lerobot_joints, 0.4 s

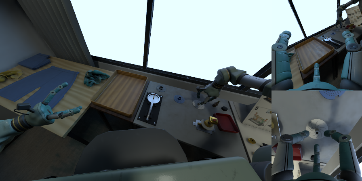R joints 89 72 -109 83 -112 83 -152, 445 -537 65, 0 0 -100, 75 -66 0, 48, tips 0 -32 147, 27 16 147, -28 16 147. L joints -25 51 30 133 -72 53 -141, 360 252 274, 54 -84 -7, -80 -54 28, 142, tips 0 82 147, 71 -41 147, -71 -41 147. Torso joints 363. Base. Camera 102 -8 615, 66 -6 -75, -9 -100 0
{"right_j1.pos": 89.2, "right_j2.pos": 72.1, "right_j3.pos": -108.9, "right_j4.pos": 82.9, "right_j5.pos": -111.6, "right_j6.pos": 83.4, "right_j7.pos": -152.5, "right_grip.pos": 34, "right_thumb_x.pos": 0.0, "right_thumb_y.pos": -32.3, "right_thumb_z.pos": 146.5, "right_index_x.pos": 27.5, "right_index_y.pos": 15.8, "right_index_z.pos": 146.9, "right_middle_x.pos": -27.8, "right_middle_y.pos": 16.1, "right_middle_z.pos": 146.8, "left_j1.pos": -24.6, "left_j2.pos": 51.1, "left_j3.pos": 29.9, "left_j4.pos": 132.9, "left_j5.pos": -72.1, "left_j6.pos": 53.1, "left_j7.pos": -140.8, "left_grip.pos": 100, "left_thumb_x.pos": 0.0, "left_thumb_y.pos": 82.0, "left_thumb_z.pos": 146.6, "left_index_x.pos": 71.1, "left_index_y.pos": -41.0, "left_index_z.pos": 146.5, "left_middle_x.pos": -71.1, "left_middle_y.pos": -41.0, "left_middle_z.pos": 146.5, "t1.pos": 362.5, "forward.pos": 0.0, "left.pos": 0.0, "turn_left.pos": 0.0}

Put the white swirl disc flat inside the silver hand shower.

{"right_j1.pos": 83.6, "right_j2.pos": 70.3, "right_j3.pos": -108.4, "right_j4.pos": 80.2, "right_j5.pos": -109.5, "right_j6.pos": 77.0, "right_j7.pos": -150.9, "right_grip.pos": 21, "right_thumb_x.pos": 0.0, "right_thumb_y.pos": -23.4, "right_thumb_z.pos": 144.5, "right_index_x.pos": 16.5, "right_index_y.pos": 9.3, "right_index_z.pos": 143.4, "right_middle_x.pos": -16.8, "right_middle_y.pos": 9.7, "right_middle_z.pos": 143.3, "left_j1.pos": -24.6, "left_j2.pos": 51.1, "left_j3.pos": 29.9, "left_j4.pos": 132.9, "left_j5.pos": -72.1, "left_j6.pos": 53.1, "left_j7.pos": -140.9, "left_grip.pos": 100, "left_thumb_x.pos": 0.0, "left_thumb_y.pos": 82.0, "left_thumb_z.pos": 146.6, "left_index_x.pos": 71.1, "left_index_y.pos": -41.0, "left_index_z.pos": 146.5, "left_middle_x.pos": -71.1, "left_middle_y.pos": -41.1, "left_middle_z.pos": 146.5, "t1.pos": 362.5, "forward.pos": 0.0, "left.pos": 0.0, "turn_left.pos": 0.0}
